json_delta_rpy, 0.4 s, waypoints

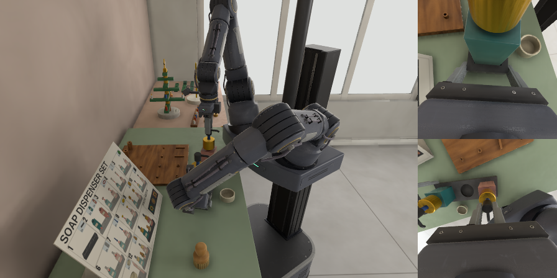R 295 -97 205, 0 0 -100, -72 -69 0, 23. L 448 59 24, -45 -46 -76, -71 70 0, 88. Base. Camera 768 644 672, -47 -73 -50, -84 54 0

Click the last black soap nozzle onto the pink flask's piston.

{"right": {"position": {"x": 0.0, "y": 0.1, "z": 0.2}, "rotation": {"roll": 0.0, "pitch": -0.4, "yaw": 0.0}, "grip": 0.31}, "left": {"position": {"x": 0.0, "y": 0.1, "z": 0.2}, "rotation": {"roll": 0.0, "pitch": 0.0, "yaw": -0.1}, "grip": 0.97}}
